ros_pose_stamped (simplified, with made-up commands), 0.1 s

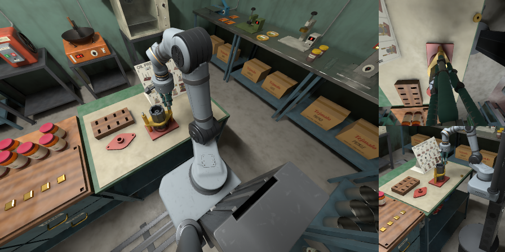R 504 -59 184, 2 -1 -100, -72 -70 0, 22. Base. Camera -2 129 746, 46 -31 -83, -56 -83 0
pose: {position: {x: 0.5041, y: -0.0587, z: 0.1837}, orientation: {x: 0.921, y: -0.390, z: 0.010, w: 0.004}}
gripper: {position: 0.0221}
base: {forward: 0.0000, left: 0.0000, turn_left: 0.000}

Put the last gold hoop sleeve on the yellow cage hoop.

pose: {position: {x: 0.5041, y: -0.0587, z: 0.1832}, orientation: {x: 0.921, y: -0.390, z: 0.010, w: 0.004}}
gripper: {position: 0.0373}
base: {forward: 0.0000, left: 0.0002, turn_left: 0.000}
